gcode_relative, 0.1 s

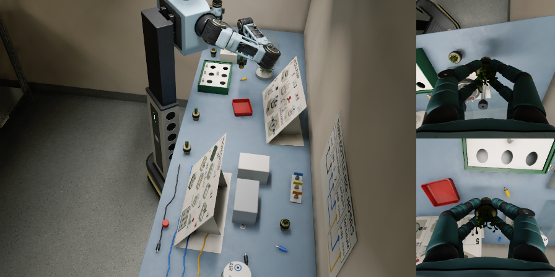R 347 -95 199, 0 -1 -100, 57 82 -1, 17, tips 19 -16 131, 19 17 131, -19 19 130, -19 -18 131. L 450 357 166, 0 0 -100, 72 70 0, 11, tips 19 14 130, 19 -14 130, -19 -13 130, -19 14 129. Base. Camera -742 -1564 1425, 36 60 -71, 87 -50 2

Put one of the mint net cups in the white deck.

T1 G91 G1 X0.6 Y24.6 Z0.1 A0.0 B0.0 C0.0 S2.0
T2 G91 G1 X0.0 Y0.4 Z-0.1 A0.0 B0.0 C0.0 S0.0
